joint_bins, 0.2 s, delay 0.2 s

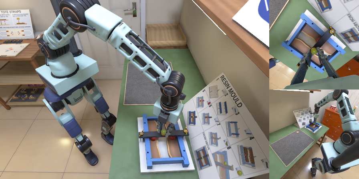R joints -2 52 12 77 -12 53 99, 620 96 112, 0 0 -100, 99 14 0, 24. Torso joints 406. Base. Camera 765 -234 709, -49 52 -70, 76 65 -4

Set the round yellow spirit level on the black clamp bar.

128 129 128 127 128 129 128 27 128 128 128 128
